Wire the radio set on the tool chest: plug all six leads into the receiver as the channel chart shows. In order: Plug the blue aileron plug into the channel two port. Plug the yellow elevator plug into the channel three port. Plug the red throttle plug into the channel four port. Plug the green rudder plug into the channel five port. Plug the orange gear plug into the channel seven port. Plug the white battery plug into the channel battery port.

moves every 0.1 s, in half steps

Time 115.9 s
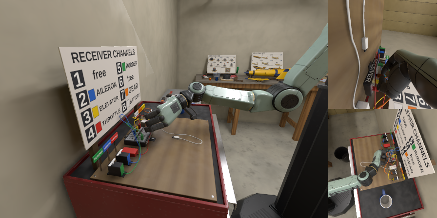C523 R481576382413548510481487403000t522542629i524567631m508553578r487551569e618551393

hold
R500502500
R500504500
hold
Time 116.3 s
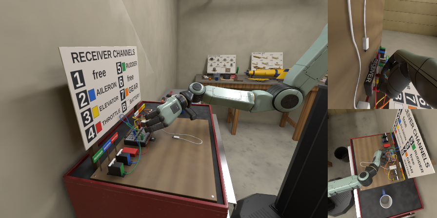C523 R481577382413548510481487403000t522542630i524567631m508554577r487551568e618551393

R499502499
R499504499503500500500
R499504499505500497500
R498506496508498497500t502514492i503486492m500500499r500500499
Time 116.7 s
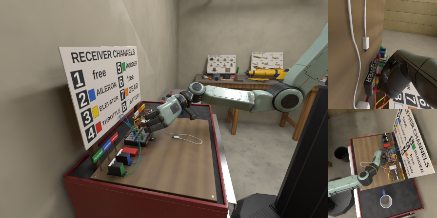C523 R481577382413549511481489402000t522542630i524567631m508554577r487551568e618551393

R498506496510498498500t502516491i503484491
R500508497510500498500t503519490i504482489
R501510499t503521488i502481487
R503510500497500500500t504523487i503479486
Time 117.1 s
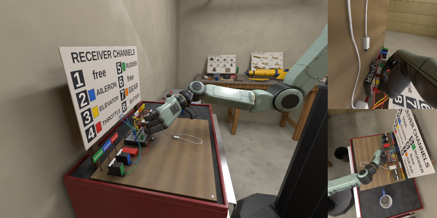C523 R481577382414549514482495402000t520542629i524567632m508554576r487551567e618551392

R503510503489498501500t506524486i505477485
R503512505485498502500
R502512507482500503500i505477484
R502514507485500502500
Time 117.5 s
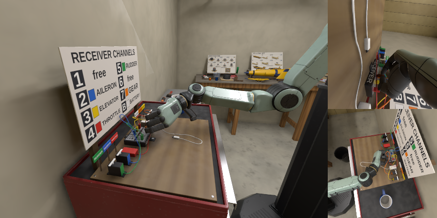C523 R481577382413548508483484403000t519543630i524567632m508554576r487551567e618551394

R500514506490500502500
R500514503499500499500
R499516499508500497500
R498518496515498495500
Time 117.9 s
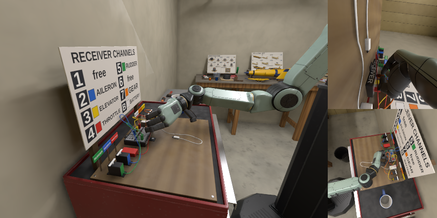C523 R481577382412547507483482403000t519543629i524567632m508554576r487551567e618551394

R498518496519498493500
R498518496518500495500
R498518496514500496500
R500520500503500497500
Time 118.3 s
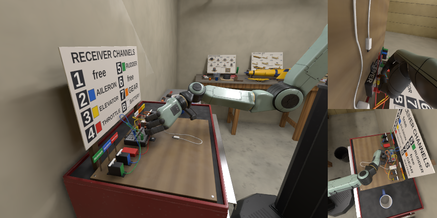C523 R481578382413548512483494402000t518543629i524567632m508554576r487551567e618551393

R500520503493500499500
R500520506485498502500
R500522506482498503500
R500522506486500501500
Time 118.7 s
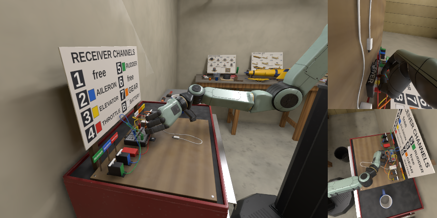C523 R481578382412547507484484403000t518543629i524567632m508554576r487551567e618551394

R499522504493500499500
R499518499503500497500
R500516497511500496500
R500514497510500498500
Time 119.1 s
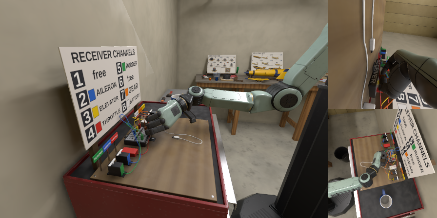C523 R481580382412548507484485403000t518543629i524568633m508554576r487551567e618551394

R499510499504500498500
hold
hold
Rt507522488i505479485m500500501r500500501
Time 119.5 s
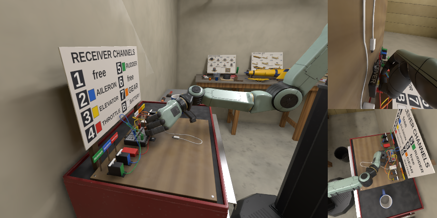C523 R481580382413548508483487402000t518543629i524568633m508554576r487551567e618551394

R500508500t506513493i503488491m500499506r500498505
R500506500t505502498i501500496m500499510r500497508
R499504499t504497500i499505498m499501509r500499506
Rt504497500i499505499m499500507r500499507
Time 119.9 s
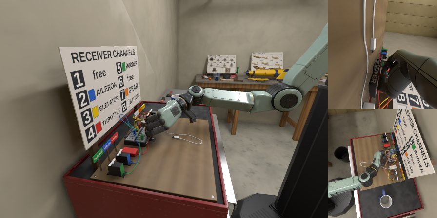C523 R481580382413548508484487402000t521543628i525569630m508553585r487549574e618551394

R500498497i499504500m500500503
R501488499504502498500t501498500i499501500m500500502
R501482499508504497500m500499502
R500478500511504496500t499500500i500499500r500500501
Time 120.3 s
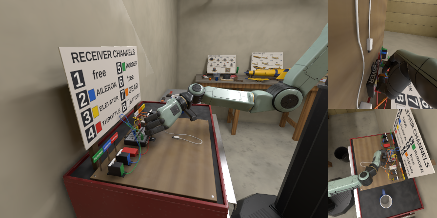C523 R481578382414549511482490402004t523540628i524573630m508553589r487548579e618551393

R497478500514506496500i500499500
R492480501511506496500
R487486502508504497500
R490494502506502500500
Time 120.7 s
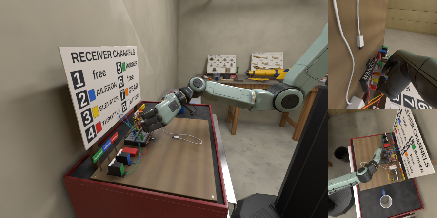C523 R480574383415550518478499402003t522540628i524572630m508552590r487548580e617550392

R496498502503502500500
R500500500
hold
Rt500501500i500498500
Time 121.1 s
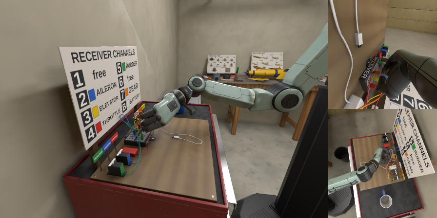C523 R479574383416550520477500403003t522540628i524572630m508552590r487548580e616550391

Rt500504500i500495500
Rt500504500
Rt500504500i501495500
Rt500503500i501495500
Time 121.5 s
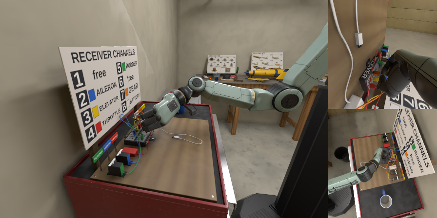C523 R479574383416550520477500403000t522544628i525568631m508552590r487548580e616550391

Rt500503500i501495500
Rt500503500i500495499
Rt500504500i500495499
Rt500504500i501495499
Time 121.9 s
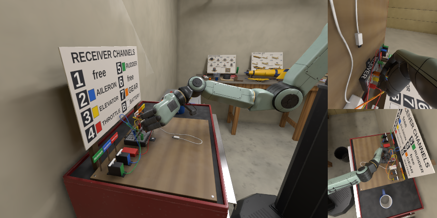C523 R479574383416550520477500403000t522547629i525563631m508552590r487548580e616550391

Rt500505500
Rt500502498i500497498m500500499
Rt501505497i501495496m500500497r500501497
R500502500m500499496r500500496
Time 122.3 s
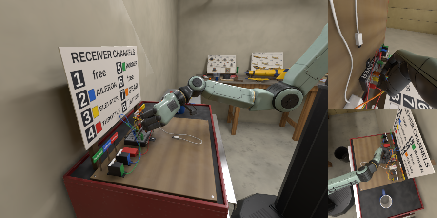C523 R479574383416550520477500403000t522547629i525563631m508552589r487548579e616550391

R500504500m500500496
R500508500m500500496r500500497
R501510501t500505497i500494497m500500496r500500497
R503514500t501506497i501494497m500500496r500500497
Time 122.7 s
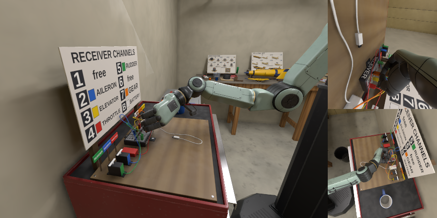C523 R479574383415550520477500403000t522548629i525562631m508552583r487549574e616550391

R500516500t501507497i502493496m500500496r500501497
R500518500m500500496r500501497
R500516500t501508496i501492495m500500497r500501497
R503518500m500501497r500501497
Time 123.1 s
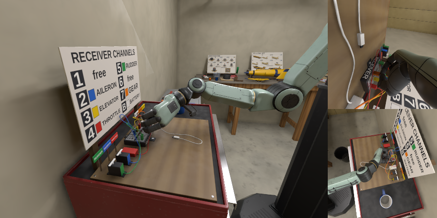C523 R479575383415549520477500403000t523549629i526562631m508552578r487549570e616550391

hold
Rm500502498r500501498
Rr500502499
hold
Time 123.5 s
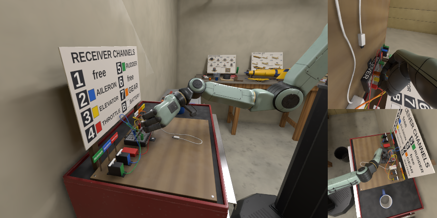C523 R479575383415549520477500403000t522549629i525562630m508554576r487552568e617550391

hold
R501510499t501504497i501496497m500500502r500499502
R501506499t500497499i500504499m500498508r500497507
R500500500t500492500i499509500m500497510r500499508
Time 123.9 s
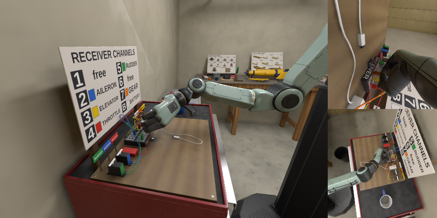C523 R479575383416550520477500403000t522547628i525564629m508553581r487550572e617550391

R504494498t500492501i499510501m500499510r500499507
R514488496t500494501i499508501r500499506
R525488493i499503500
R527490494494504498500t500499500i499500500m500500502
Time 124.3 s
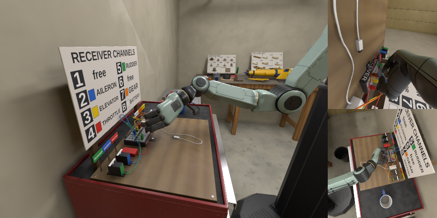C523 R483573382416551520477500403004t522540629i524573630m508552588r487549580e619552391

R522490496490510494500i500499500m500500501
R520492496485514487500t500501500
R518490495479520481500
R517484496472528478500
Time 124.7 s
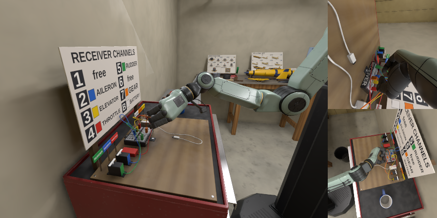C523 R488571381425563522464489407003t522540629i524573631m508552589r487549580e622553390

R520482496466532475500
R520484496463536475500
R521486497463538475500
R521490497462540477500
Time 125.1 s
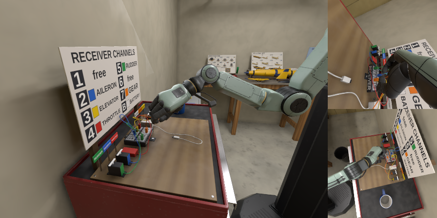C523 R493569381445581520437475427003t522541629i524573631m508552589r487549580e623553389

R521494497459542477500
R523498499460542476500
R523500499462544477500
R523502499462548477500
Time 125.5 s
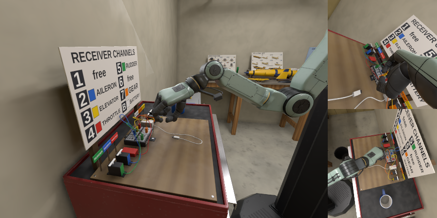C523 R499569380466594508412471461003t522541629i524573631m508552589r487549580e624554388

R523502499462550477500
R522502496465552477500
R522502496468554479500
R521502497471556482500
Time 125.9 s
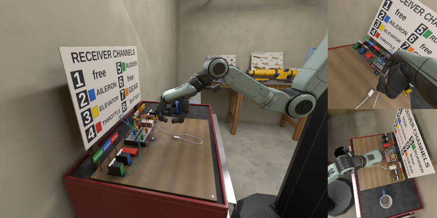C523 R505570379482598492402482507003t522541629i524573631m508552589r487549580e624554386

R521504497473558482500
R521504497476562482500
R522504496479566484500
R522506496484568488500
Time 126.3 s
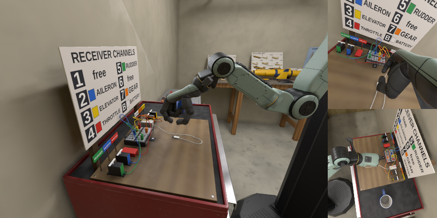C523 R510571378487597481416499554003t522541629i524573631m508552589r487549580e623554383

R524506494485568492500
R522506493490570496500
R522506493493570499500
R522506493496570502500
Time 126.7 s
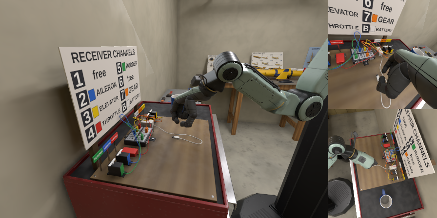C523 R515572377477596483456506590003t522541629i524573631m508552589r487549580e622553377

R522508493500570506500
R521510492502568510500
R521512492504566511500
R519512493505560512500
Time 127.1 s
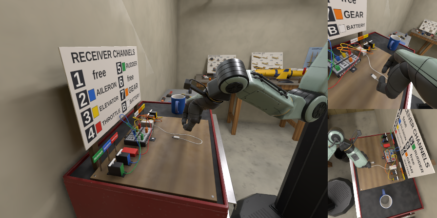C523 R520574376464593499506503600003t522541629i524573631m508552589r487549580e620551371

R515514495507550514500
R508516497506540511500
R503516497506530508500
R497520500503518505500
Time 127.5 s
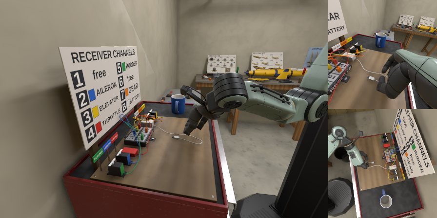C523 R521577376458589515534500594003t522541629i524573631m508552589r487549580e617549367

R492530503500508503500
R490528505500502500500
R496514502
R499504499
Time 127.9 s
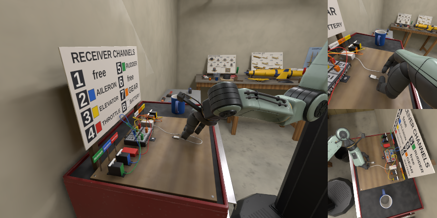C523 R519582377458589516536500593003t522541629i524573631m508552589r487549580e616548367

hold
hold
R486506507t500497500i500502500
R472514510
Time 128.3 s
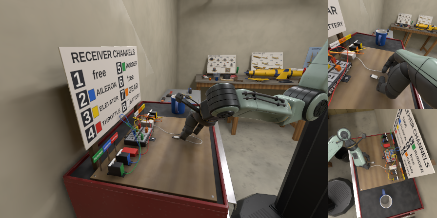C523 R517583378458589516536500593005t522539629i524574631m508552589r487549580e615547367

R471522512
R479526508
R489524504
R497518500
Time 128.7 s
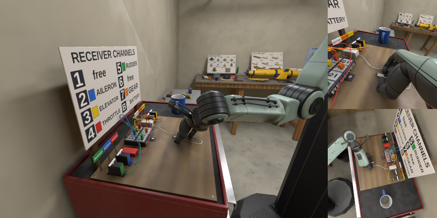C523 R513588379458589516536500593007t522538629i524575631m508552589r487549580e611546367

R500510500
hold
R501504501
Ri499501500
Rt500502500i500499500
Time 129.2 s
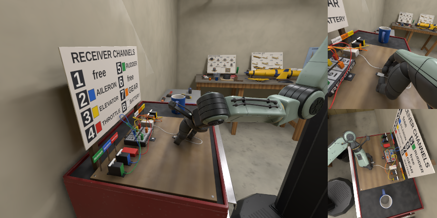C523 R513589379457589516535501594007t523538628i524575630m508552589r487549580e611546367

Rt499505500i500495500
hold
Ri500495500
Rt500502501i501495501
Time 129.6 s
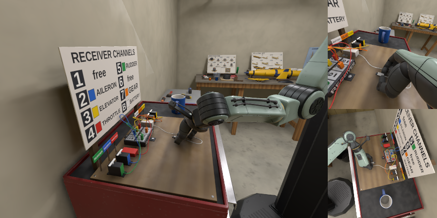C523 R513589379457589516535500593000t522542628i524570631m508552589r487549580e611546367

Rt500499500i500499499
Rt500502499i501496498m500500497r500500497
Rt500504498i501495497m500500496r500500496
Rm500500496
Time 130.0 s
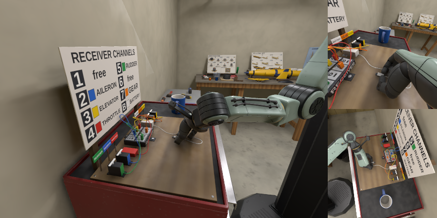C523 R513589379457589516535501593000t523542628i525568630m508552586r487549577e611546367

Rm500500496r500500497
Rm500500496r500500497
Rm500500496r500500497
Rm500500496r500500497
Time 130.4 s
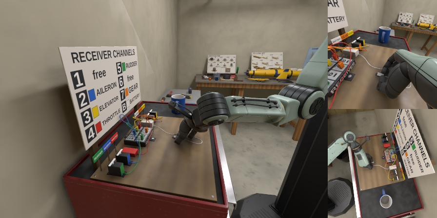C523 R513589379457589516535501593000t523542628i525568630m508552581r487549573e611546367

Rm500500496r500501497
hold
Rm500501497r500501497
R500502500
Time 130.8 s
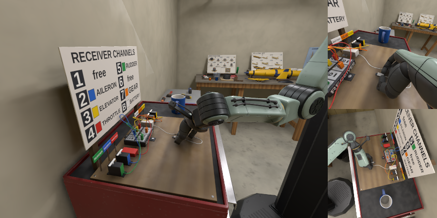C523 R513589379457589516535501593000t523542628i525568630m508553577r487550569e611546367

R500492500
R500478500m500501499r500502498
R494462500t500502499i500497499m500500501r500501499
R487452502t500502500m500500503r500500502
